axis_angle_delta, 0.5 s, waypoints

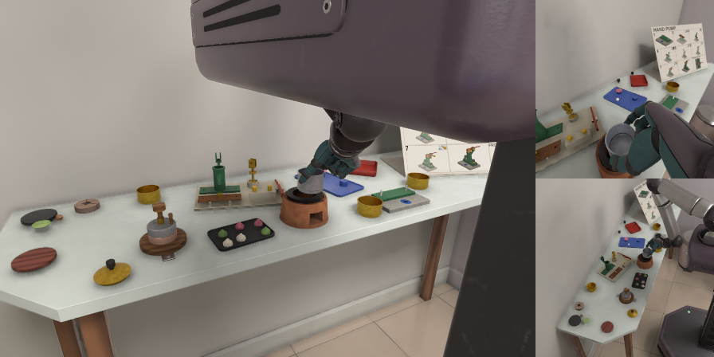R 416 -127 111, 55 30 -78, 47 -88 -1, 36, tips 15 11 125, 15 79 125, 6 46 63, -10 43 56, -22 42 50. Base. Camera -145 239 352, 85 -39 -36, -42 -91 0

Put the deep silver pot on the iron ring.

position: 1.2 0.6 -1.6; rotation: -0.11 0.04 0.99 0.8; gripper: 2.1; thumb: 0.1 1.4 -0.1; index: 0.1 -1.3 -0.2; middle: 0.0 0.0 0.0; ring: 0.0 0.0 0.0; little: 0.1 -0.1 0.1
base: 0.0 0.0 0.0
